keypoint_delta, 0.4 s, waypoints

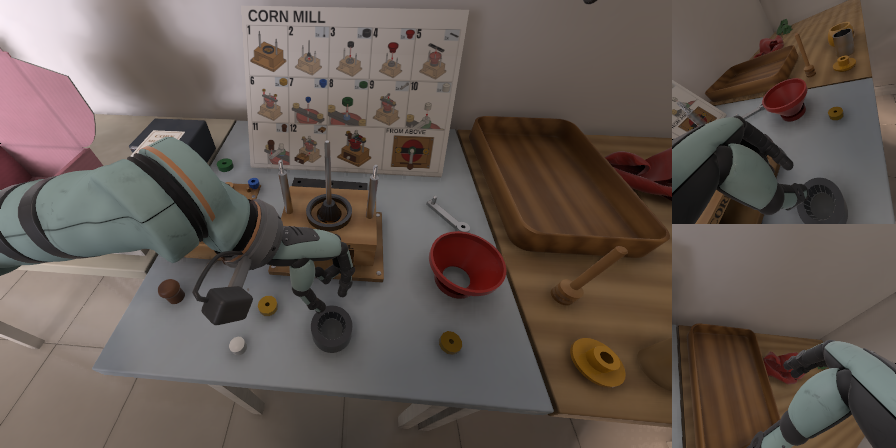R 281 60 362, 0 100 0, 85 0 53, 81, tips 13 -10 103, 18 89 104, 3 90 105. L -7 312 154, 18 95 -25, -80 -1 -60, 10, tips 13 -24 105, 13 -55 105, 6 -37 62. Base. Camera 404, 0 76 65, 100 0 0

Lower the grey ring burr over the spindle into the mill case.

R500500501 L498532497507496494501496486t500500500i500501500m500500500
